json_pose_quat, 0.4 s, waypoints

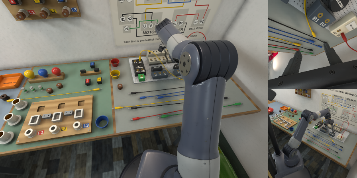R 568 89 111, -3 -66 -75, 100 -5 0, 56. Base. Head 20 52. Camera 12 180 545, 58 21 -79, 34 -94 0
{"arm": {"position": [0.568, 0.089, 0.111], "rotation": [0.243, 0.677, 0.646, -0.256], "gripper": 0.056}, "base": [0.000, 0.000, 0.000], "head": [0.347, 0.908]}

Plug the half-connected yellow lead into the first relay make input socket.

{"arm": {"position": [0.566, 0.065, 0.104], "rotation": [0.307, 0.623, 0.660, -0.286]}, "head": [0.335, 0.908]}
